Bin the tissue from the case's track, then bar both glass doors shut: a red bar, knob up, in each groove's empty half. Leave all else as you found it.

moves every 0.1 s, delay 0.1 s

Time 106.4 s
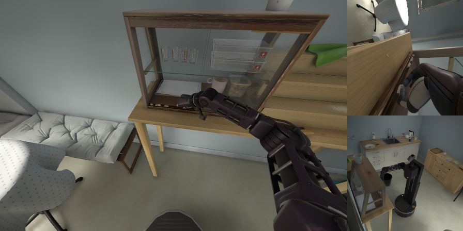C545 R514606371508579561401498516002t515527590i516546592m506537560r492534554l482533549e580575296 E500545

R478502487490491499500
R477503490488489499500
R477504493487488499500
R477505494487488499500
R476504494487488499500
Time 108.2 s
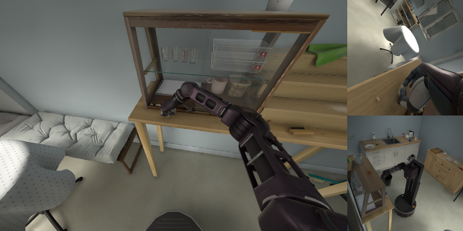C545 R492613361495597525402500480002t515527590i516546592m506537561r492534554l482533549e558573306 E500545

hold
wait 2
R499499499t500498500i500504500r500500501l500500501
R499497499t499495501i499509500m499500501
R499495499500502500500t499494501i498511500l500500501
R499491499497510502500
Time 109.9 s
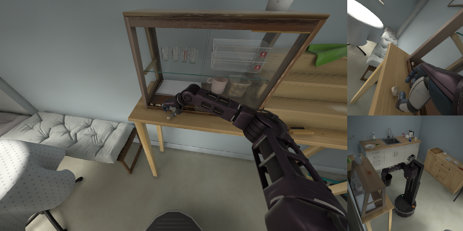C545 R494609360492600505422490562014t514521591i514558592m505537562r492534555l482533550e568571303 E500545

R501500498492527505500
R502500498492527505500
R502500497492528505500
R501500497492528505500
R501500498493525505500
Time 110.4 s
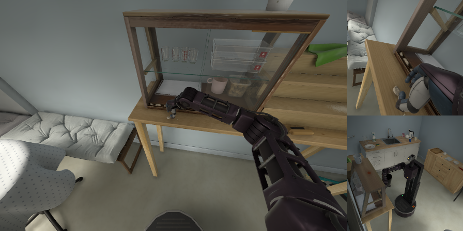C545 R495610359483599497461496592014t514521591i514558592m505537562r492534555l482533550e569573302 E500545

R500500498496516503500
R500499499
hold
hold
hold
R495507496
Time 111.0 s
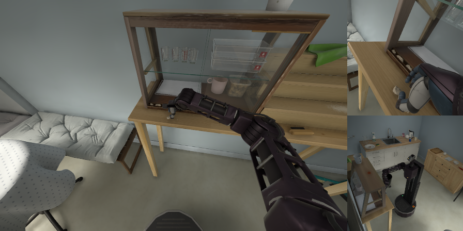C545 R496610359479598496480500598014t514521591i514558592m505537562r492534555l482533550e568575303 E500545

R492514495
R492516495
R496513498e497504500
hold
R499503499
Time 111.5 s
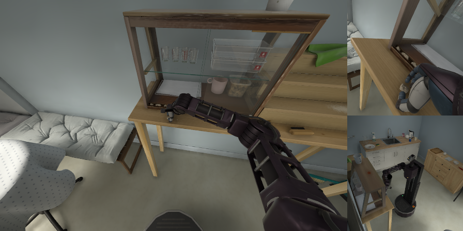C545 R493615358479598496479500598014t514521591i514558592m505537562r492534555l482533550e566578302 E500545

hold
hold
R499500499t501505500i501495500
hold
Ri501495500
Rt500502500i500495500
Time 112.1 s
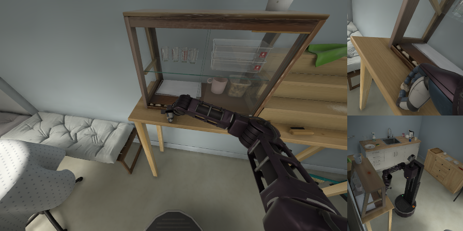C545 R493616358479598496479500598008t515525591i515554592m505537562r492534555l482533550e566578302 E500545

Ri500495500
Rt500502500i501495500
Rt500503500i501494500
Ri501494500
Rt500504500i501494499
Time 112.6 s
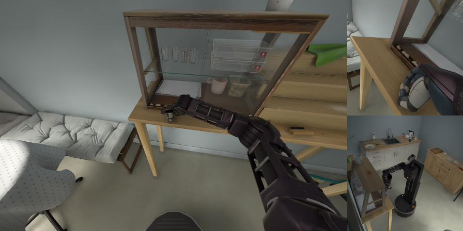C545 R494616358479598496479500598003t515527591i516548593m505537562r492534555l482533550e566578302 E500545

Rt500505499i501494498
Ri501494498
Rt500501499i500498499
Rt500503498i500496497m500500499r500500499l500500499
Rm501500497r500500498l501500498
Ri500496498
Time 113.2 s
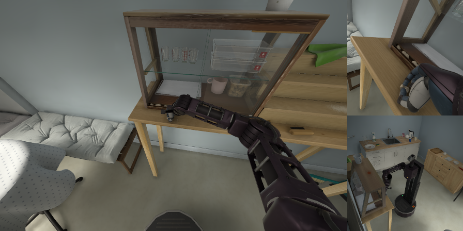C545 R494616358479598496479500598000t514528590i516545592m505537561r492534555l482533549e567578302 E500545

Rm500500497r500500498l501501498
hold
Rr500501498
Rm500500499l500500499
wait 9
R499499499
R499495499
R499489498
R498481496
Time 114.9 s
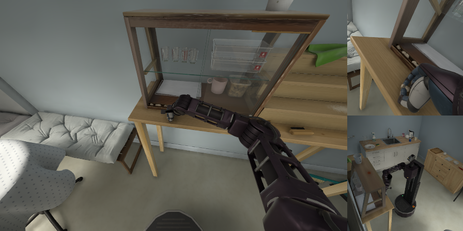C545 R494616358479598496479500598000t514528590i516544592m505537557r492534551l482533546e567577302 E500545

R498476494501499499500
R497480493504495496500
R498487492508490493500
R498492492510487491500
R498494491511487491500
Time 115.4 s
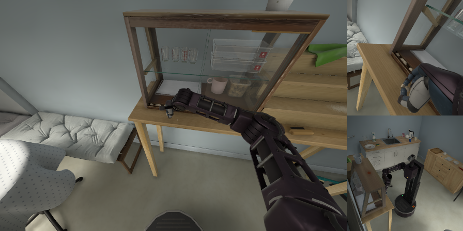C545 R493607355484599500473495596000t514528590i516544592m505537557r492534551l482533546e568573303 E500545

R497493491511487491500
R497494490510487492500
R497494491510487491500
R498494491511487491500
R498494491511487491500e507491499
